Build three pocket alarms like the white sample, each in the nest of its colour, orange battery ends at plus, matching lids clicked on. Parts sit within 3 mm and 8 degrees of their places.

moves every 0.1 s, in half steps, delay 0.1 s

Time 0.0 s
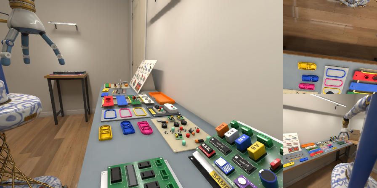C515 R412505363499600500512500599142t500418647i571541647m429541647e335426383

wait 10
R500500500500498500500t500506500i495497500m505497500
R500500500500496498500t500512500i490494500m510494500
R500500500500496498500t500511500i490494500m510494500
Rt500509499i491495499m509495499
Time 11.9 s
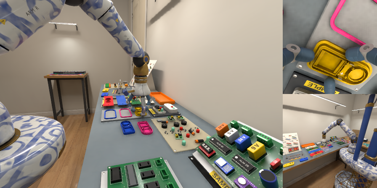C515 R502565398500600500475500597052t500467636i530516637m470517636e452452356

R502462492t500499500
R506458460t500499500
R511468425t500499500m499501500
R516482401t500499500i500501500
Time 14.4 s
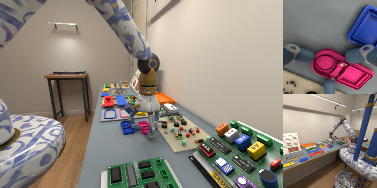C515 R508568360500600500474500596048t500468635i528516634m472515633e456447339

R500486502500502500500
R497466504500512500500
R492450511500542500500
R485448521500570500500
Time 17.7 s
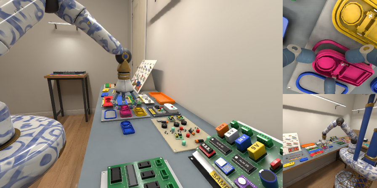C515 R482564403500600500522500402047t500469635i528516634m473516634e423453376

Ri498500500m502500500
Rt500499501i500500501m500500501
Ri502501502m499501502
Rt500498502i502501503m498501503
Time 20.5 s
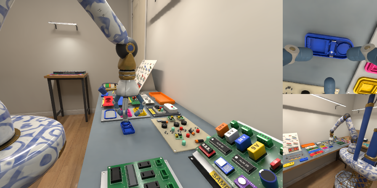C515 R490556364500600500490500599054t500465637i530517637m469517637e439436337

R504514482500464500500
R501504494
hold
hold
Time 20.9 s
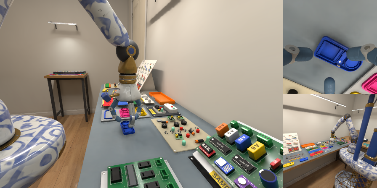C515 R491559360500600500468499595054t500465637i530517637m469517637e441436336

R500520500
R498540500
R500542502
R500534500t500502498i498499497m502499497
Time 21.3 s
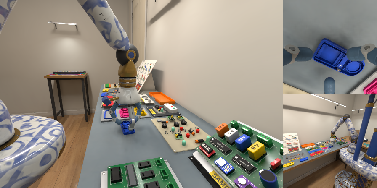C515 R491564361499600500468500595054t500465637i530517637m469517637e445439338

R498520500t500505496i496498496m504498496
R498508500m504498496
R500504500i501501500m500501500
R500504500t500499502i498499500m502499500
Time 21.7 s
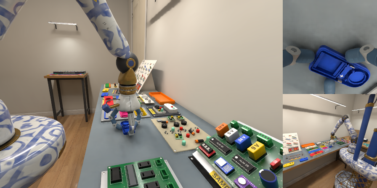C515 R490568361499600500468500595049t500468634i528516634m472516634e447440339

R500504500t500501502i494497499m505497499
R500504500i494497498m506497498
Rt500503499i494497497m506497497
R500502500
R500486500500500500500
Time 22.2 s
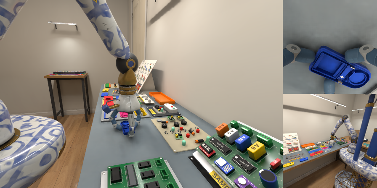C515 R490568360500600500468500595047t500468634i528515634m472515634e447440339

R497466504
R483448521500502500500
R469440541500504500500
R455456560500506500500
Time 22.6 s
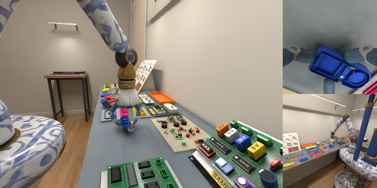C515 R488560363500600500469500595047t500468634i528515633m472515633e439436337

R444478572500506500500e462490525
R441494578500506502500
R443500576502506502500
R458506557502504500500
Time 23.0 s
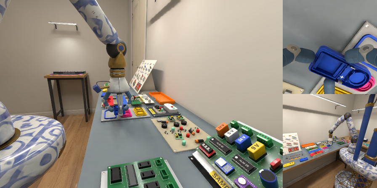C515 R477556379500600499474501596047t500468634i528515633m472515633e433435343

R472512535
R486510518
hold
hold
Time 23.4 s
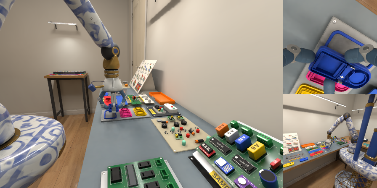C515 R471558386500600500475500597047t500468634i528515633m472515633e432436346

hold
R488504508
R475512513i494499497m506499498
R477524514
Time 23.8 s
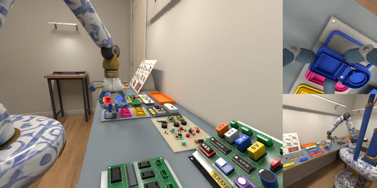C515 R470558387500600500475500597047t500468634i528515633m472515633e431436347

R486534507500502500500
R495532503i494498498
R498520502t500502499i495499498m504499498
R500508500t500501500i498499500m501500500
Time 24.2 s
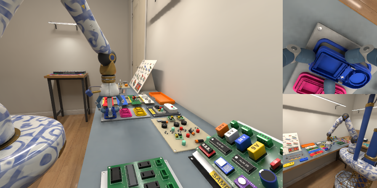C515 R467565388500600500476500597047t500469634i528516633m472515633e433438350

Rt500499501i500500501m500500501
Rt500498502i501501502m499500502
Rt500498502i502501503m499501503
hold
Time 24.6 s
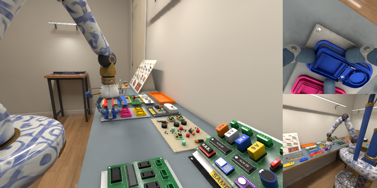C515 R467565388500600500476500597050t500468635i529516634m471516635e433438350

Rm499501502
hold
R500500500i502501502m498501502
R500484500t500498501
R504466499t500500499i501501500m498502500
